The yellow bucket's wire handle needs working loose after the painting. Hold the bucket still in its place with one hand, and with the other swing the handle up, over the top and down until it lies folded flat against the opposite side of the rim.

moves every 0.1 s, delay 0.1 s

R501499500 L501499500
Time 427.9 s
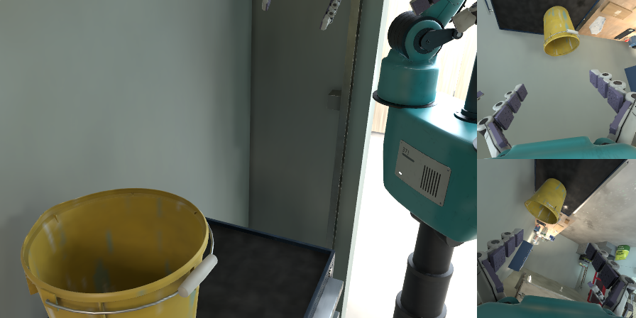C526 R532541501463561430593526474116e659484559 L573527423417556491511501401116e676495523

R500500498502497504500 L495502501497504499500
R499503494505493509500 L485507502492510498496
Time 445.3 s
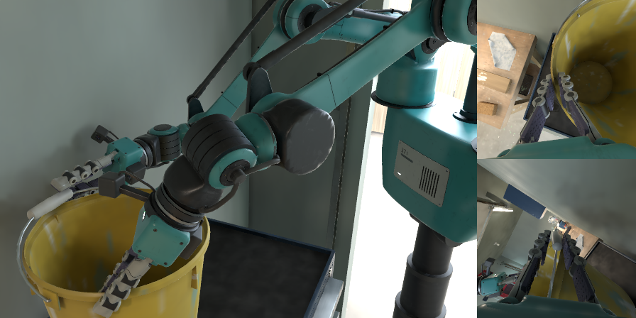C526 R429602424444497417474595515025e539543515 L462607367443582498493498600010e583522426

R500519502492504486500
R501515502494504489500
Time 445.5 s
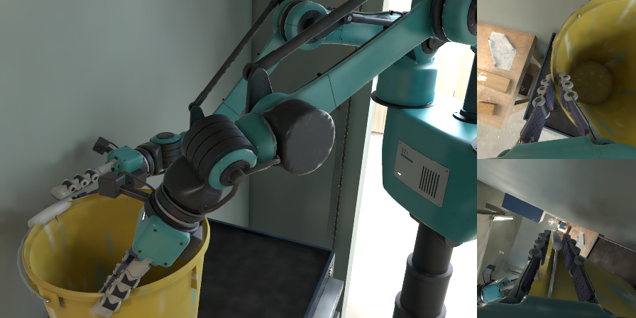C526 R428606425441498419484598510025e538546514 L462607367443582498493498600010e583522426

R501511502496503491500
R501506502
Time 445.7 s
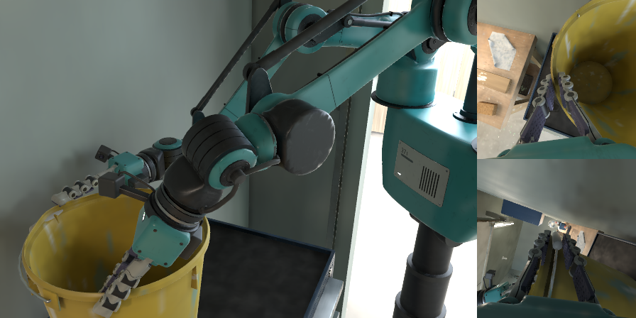C526 R428609425440499420491599506025e538547513 L462607367443582498493498600010e583522426

R501502502499501498500
hold
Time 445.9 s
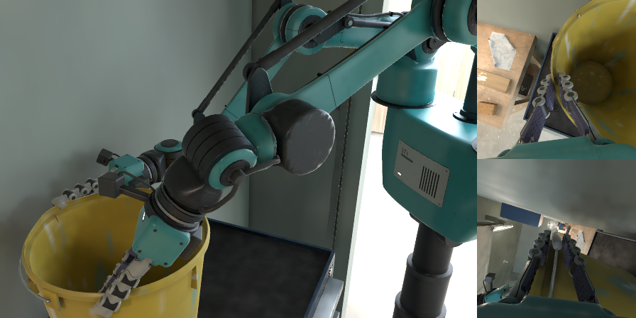C526 R428610425439501421494600506025e539548513 L462607367443582498493498600010e583522426

hold
hold
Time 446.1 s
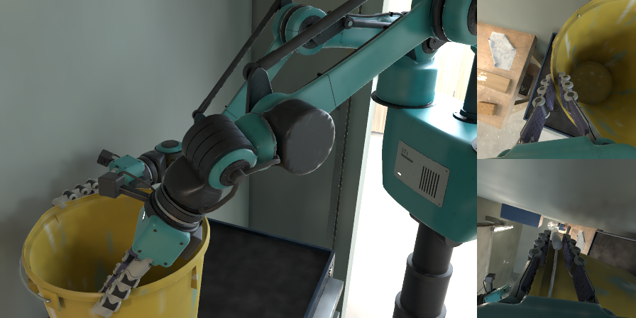C526 R428610425439500421494600505025e539548513 L462607367443582498493498600010e583523426

R500498501500500500505 L500499501497500500530
hold
hold
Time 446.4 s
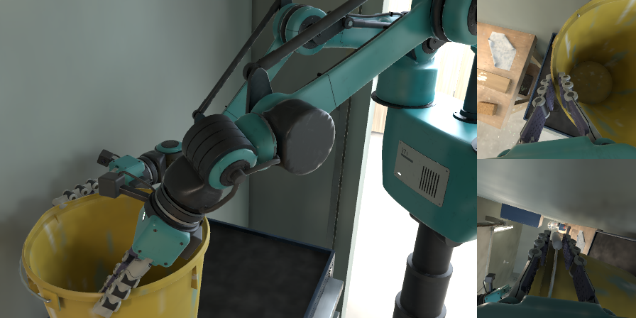C526 R428610425439500421494600505025e539548513 L462607367443582498493498600010e583523426

hold
hold
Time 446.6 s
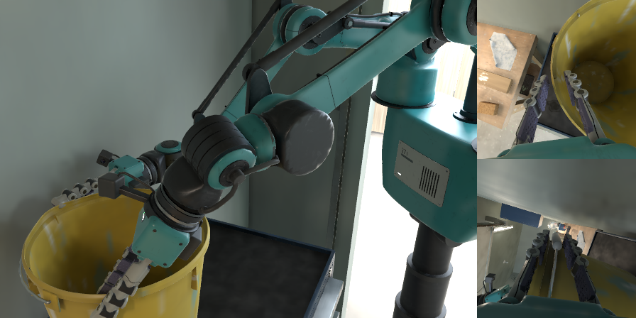C526 R428611425439500421494600505030e539548513 L461607366443582496493499600040e582522426

hold
R500497506 L505492502
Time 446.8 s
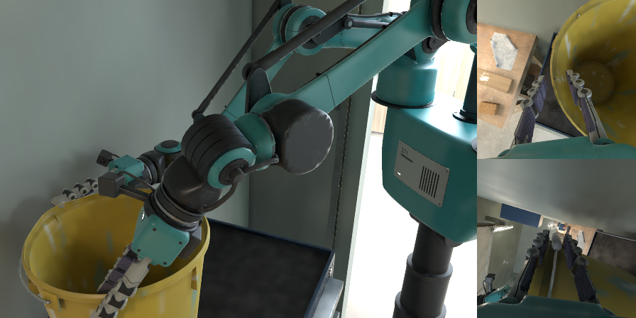C526 R428610425439500421494600505030e539548513 L461607367443582496493500600040e582522426

R497497513 L512482502
R499497524500500500507 L520470503
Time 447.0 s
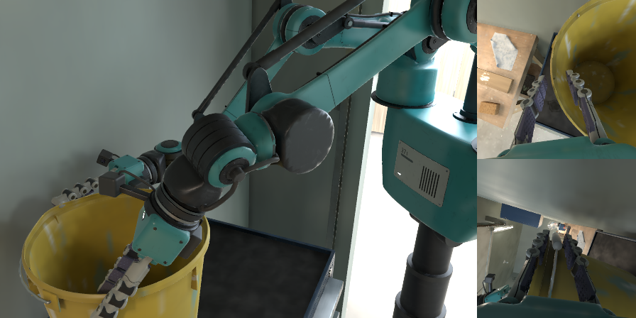C526 R428610425439500421494600505030e538548513 L462607367443582496493500600040e583522426

R506497534 L527459505
R514497541500499500515 L528452507
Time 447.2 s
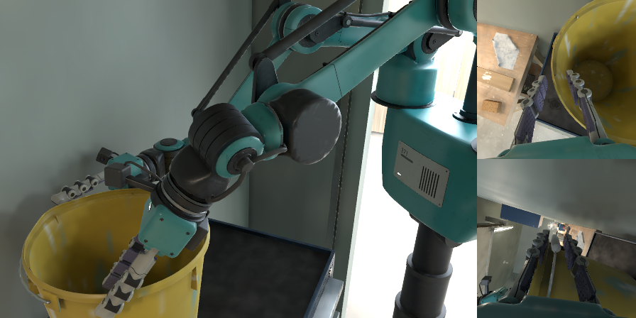C526 R427610428438501421494600505030e538547514 L465603367443582496493500600040e585517427

R519497545 L527449509
R519498543500500500505 L523452509
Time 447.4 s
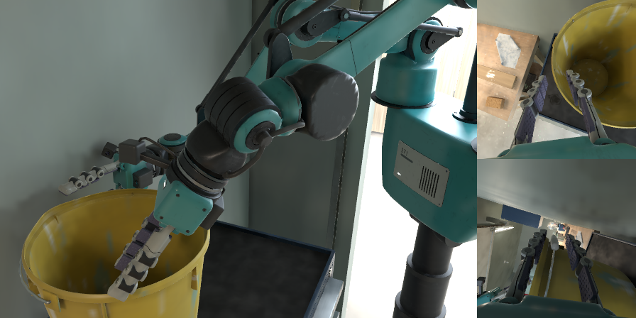C526 R429610435439500421494600505046e537544517 L470595368443582495493501600040e590509429

R517499538 L520458508
R512499528 L514470506
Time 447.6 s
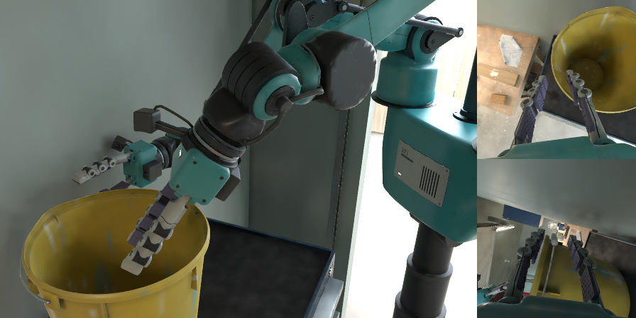C526 R433610443439500421494600505051e537540521 L474586369443582495493501600040e594503432

L508483503
R503498505
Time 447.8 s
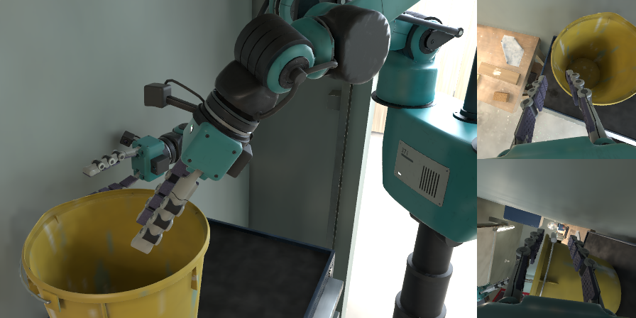C526 R435610449438500421494600505051e536538523 L477580370443582495493501600040e597499434

hold
hold
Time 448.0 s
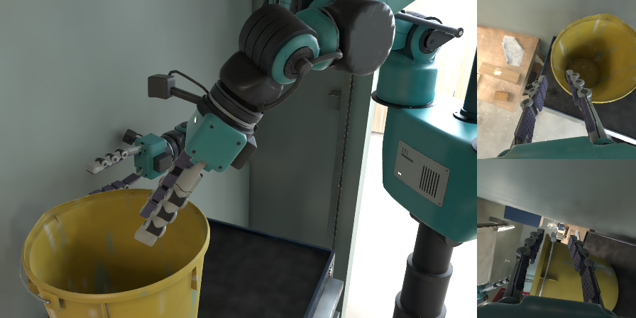C526 R436610450439500421494600505051e536537524 L478578371443582495493500600040e598498434

hold
hold
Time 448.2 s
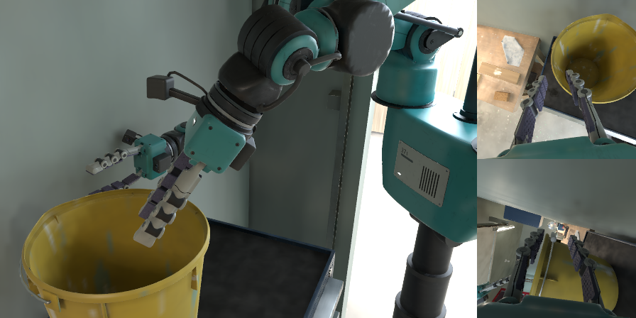C526 R435610450439501421494600505051e536537524 L477578370443582496493500600040e598498434

hold
hold
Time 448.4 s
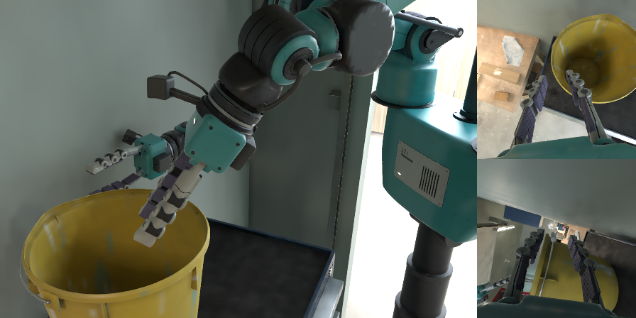C526 R436610450439501421494600505051e536537524 L478578370443582496493500600040e598498434

hold
hold
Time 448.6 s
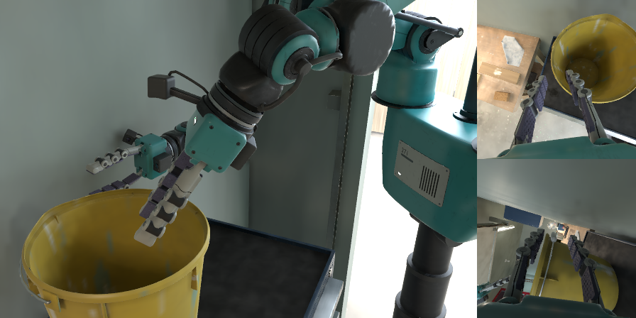C526 R436610450439501421494600505051e536537524 L478578370443582496493500600040e598498434

hold
hold
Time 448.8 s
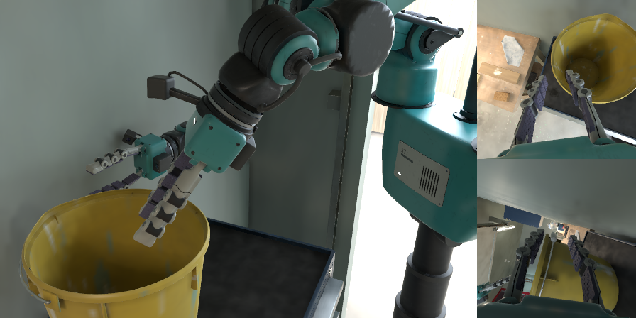C526 R435610450439501421494600505051e536537524 L477578370443582496493500600040e598498434

hold
hold
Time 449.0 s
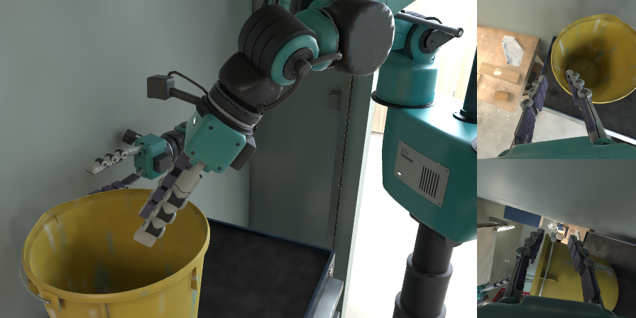C526 R436610450439501421494600505051e536537524 L477578370443582496493500600040e598498434

hold
hold
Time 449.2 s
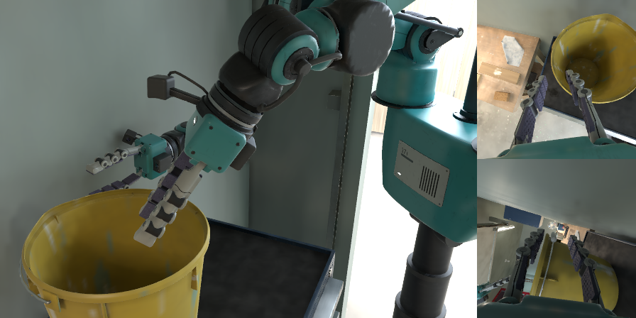C526 R436610450439501421494600505051e536537524 L478578370443582496493500600040e598498434

done
